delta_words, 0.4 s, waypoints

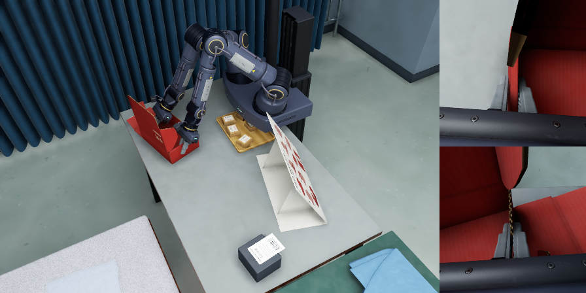R -413 1307 1415, -62 72 -32, -48 -2 88, 2. L -252 1307 1250, -38 89 -25, -62 -4 78, 12. Base. Camera 2132, -4 72 69, 100 6 0

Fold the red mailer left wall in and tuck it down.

R left 2 down 3 near 1 tipaway 0 close 2 L left 3 down 4 near 4 tipnear 3 tipright 1 close 11 B500500500
